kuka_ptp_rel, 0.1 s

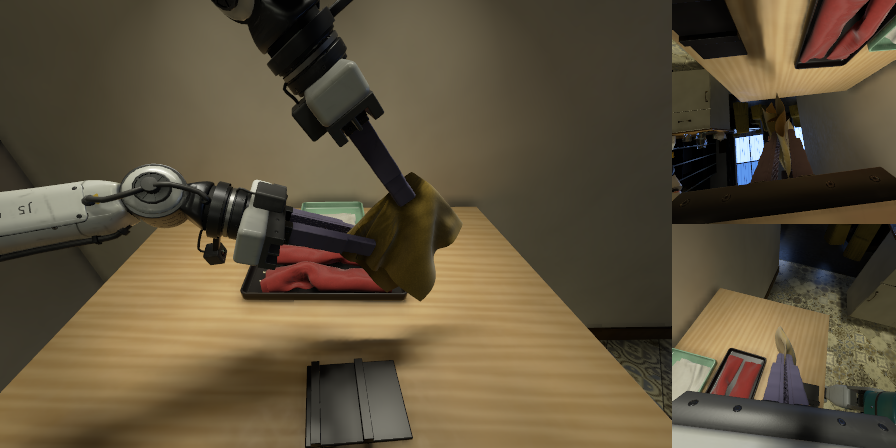R joints 140 -10 -124 64 126 -111 -47, 455 -83 300, 8 -59 -80, -99 -14 0, 3. L joints 98 49 -96 112 -40 26 132, 453 -39 221, 12 -93 -34, 99 13 0, 16. Torso joints 316. Base. Head 0 34. Camera 158 0 453, 82 0 -57, 0 -100 0

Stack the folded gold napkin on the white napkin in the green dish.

R: GRIP(0.0)
L: PTP_REL {A1 0.46, A2 -0.10, A3 -0.39, A4 0.16, A5 -0.44, A6 -0.04, A7 0.41}
